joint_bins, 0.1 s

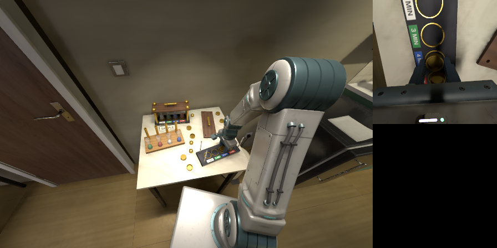R joints -4 24 2 130 -2 26 -116, 432 39 45, 0 0 -100, 83 56 -1, 34. Torso joints 503. Base. Head 13 48. Camera 0 167 693, 65 15 -74, 22 -98 0

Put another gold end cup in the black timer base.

128 129 128 128 128 127 128 73 128 128 128 128 128 128
